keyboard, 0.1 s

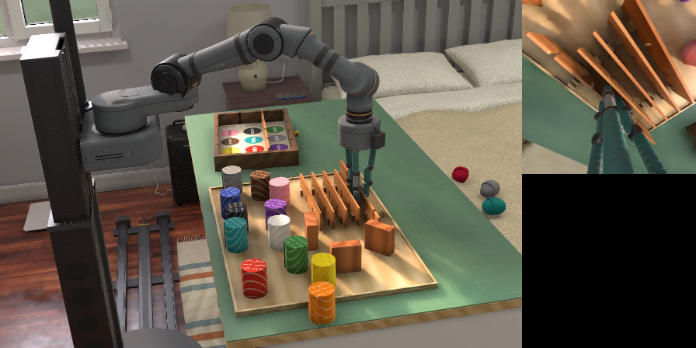R 203 815 1546, 0 100 0, -99 0 -17, 25. Base. Camera 861, -2 44 90, 100 5 0

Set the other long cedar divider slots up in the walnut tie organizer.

> x25
